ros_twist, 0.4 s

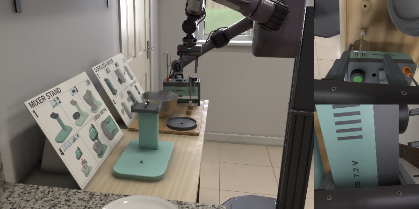R 480 -34 102, -31 95 1, 3 1 100, 70. L 424 33 211, 0 -1 -100, 99 11 0, 56. Base. Camera 138 1543 530, 27 -91 -31, -96 -28 0

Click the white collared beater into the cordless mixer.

right_twist: {linear: {x: 0.000, y: 0.000, z: 0.000}, angular: {x: 0.00, y: 0.00, z: 0.00}}
right_gripper: {position: 0.060}
left_twist: {linear: {x: -0.025, y: -0.001, z: -0.005}, angular: {x: 0.01, y: -0.01, z: -0.01}}
left_gripper: {position: 0.056}
cmd_vel: {linear: {x: 0.000, y: 0.000}, angular: {z: 0.000}}
